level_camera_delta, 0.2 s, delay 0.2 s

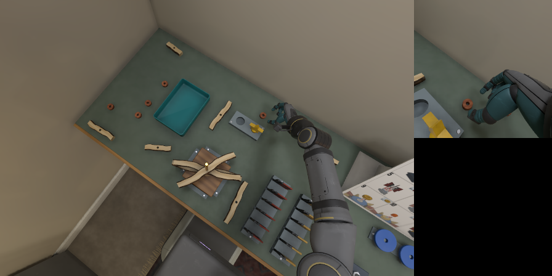R 242 659 242, -40 90 15, 37 0 93, 24, tips 13 14 104, 13 64 105, 6 37 63. Base. Camera 729, 0 97 23, 100 0 0

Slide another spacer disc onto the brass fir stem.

R511507514500506499499t500500500i500500500m500500499
